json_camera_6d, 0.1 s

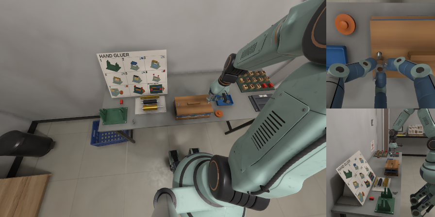R 290 -61 654, -1 45 90, -91 -38 18, 14, tips 0 -15 147, 12 7 146, -13 8 147. Base. Camera 704, 0 -44 -90
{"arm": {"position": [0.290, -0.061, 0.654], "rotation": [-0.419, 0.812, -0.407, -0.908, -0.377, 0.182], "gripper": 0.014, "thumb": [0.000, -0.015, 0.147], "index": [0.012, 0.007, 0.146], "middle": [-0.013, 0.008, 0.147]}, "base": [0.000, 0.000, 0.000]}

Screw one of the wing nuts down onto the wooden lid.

{"arm": {"position": [0.292, -0.061, 0.655], "rotation": [-0.420, 0.813, -0.403, -0.907, -0.375, 0.190], "gripper": 0.000, "thumb": [0.000, -0.006, 0.143], "index": [0.006, 0.002, 0.142], "middle": [-0.004, -0.001, 0.141]}, "base": [0.000, 0.000, 0.000]}
